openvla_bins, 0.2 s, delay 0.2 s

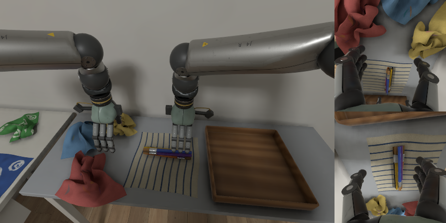R 52 86 607, 0 76 65, -10 65 -76, 114, tips 0 -67 145, 23 65 147, 0 65 147, -23 65 147. L -198 79 590, -1 76 65, 11 -65 75, 112, tips 0 67 145, 23 -64 148, 0 -63 147, -23 -65 147. Base. Camera 551, 0 -76 -66

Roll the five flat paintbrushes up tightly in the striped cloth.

129 128 131 128 128 128 177 128 131 128 128 122 128 128 122 128 128 122 128 139 126 132 128 128 128 173 128 126 127 128 134 128 128 134 127 128 134 127 128 128 128
